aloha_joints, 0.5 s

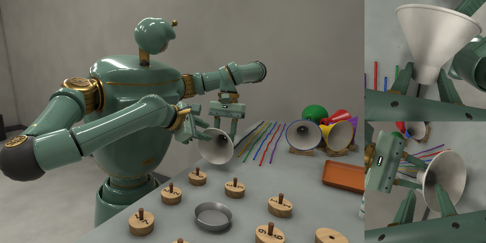R joints 86 44 -66 131 -111 48 35, 458 18 122, 13 89 -43, 63 -41 -66, 36. L joints 125 38 -95 121 -106 95 -21, 469 98 84, 5 -15 -99, -96 -27 0, 43. Torso joints 146. Camera 903 -511 331, -70 67 -25, 69 72 1
[2.182, 0.666, -1.652, 2.106, -1.856, 1.650, -0.359, 0.39, 1.499, 0.768, -1.160, 2.282, -1.945, 0.839, 0.614, 0.33, 0.146]

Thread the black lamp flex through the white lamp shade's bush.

[2.181, 0.668, -1.651, 2.107, -1.855, 1.649, -0.359, 0.34, 1.498, 0.756, -1.165, 2.277, -1.961, 0.839, 0.625, 0.00, 0.146]
